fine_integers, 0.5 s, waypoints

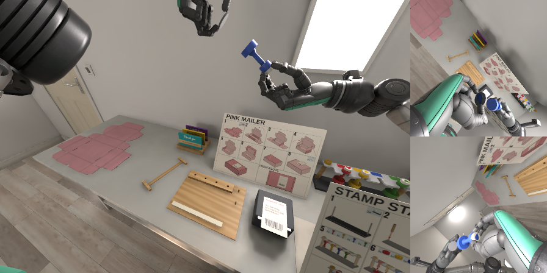R 516 -89 497, 12 81 58, 33 51 -79, 14, tips 16 30 124, 25 59 125, 7 60 125, -10 43 56, -22 42 51. L 537 33 597, -12 -81 -58, -30 -53 80, 17, tips 17 -24 107, 17 -68 108, 7 -45 63, -10 -42 56, -22 -41 51. Base. Head 9 31. Camera 120 13 571, 80 13 -58, 15 -99 -1
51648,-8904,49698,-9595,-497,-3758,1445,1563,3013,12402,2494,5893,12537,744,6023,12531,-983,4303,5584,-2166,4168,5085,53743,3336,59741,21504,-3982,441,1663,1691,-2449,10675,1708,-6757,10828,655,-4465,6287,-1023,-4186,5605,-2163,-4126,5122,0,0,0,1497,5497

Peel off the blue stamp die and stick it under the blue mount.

51667,-8884,49672,-9592,-495,-3758,4,1619,4803,11812,2308,5481,12375,562,4505,11723,-995,4328,5567,-2092,4084,5147,53060,395,57265,21924,-3996,505,151,1760,-2724,10555,1814,-6150,10593,653,-4467,6351,-1044,-4208,5574,-2119,-4125,5120,3,-11,-2,1485,5496
